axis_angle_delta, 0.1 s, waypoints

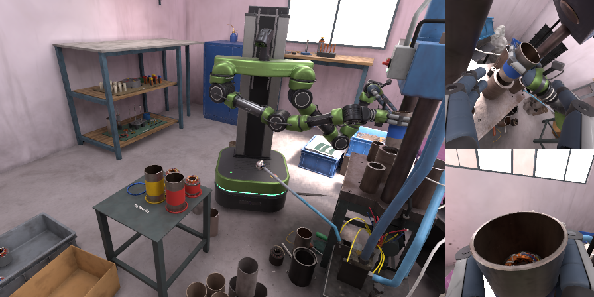R 446 628 769, 49 87 6, 86 -49 13, 30, tips 0 -25 143, 12 21 143, -12 22 143. L 290 581 794, 95 12 -30, 28 -79 55, 110, tips 0 64 146, 12 -63 147, -12 -63 147. Base. Camera 1541 -83 1119, -89 -7 -45, -10 99 4

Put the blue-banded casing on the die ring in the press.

right position: -0.1 0.0 -1.0; rotation: -0.91 0.39 0.12 0.9; gripper: 1.5; thumb: 0.0 2.9 -1.2; index: 0.0 -1.8 -0.5; middle: 0.0 -1.8 -0.5
left position: 0.0 -0.1 0.1; rotation: -0.83 0.17 -0.53 0.9; gripper: 11.0; thumb: 0.0 -0.1 0.0; index: 0.0 0.0 0.0; middle: 0.0 0.0 0.0
base: 0.0 0.0 0.0
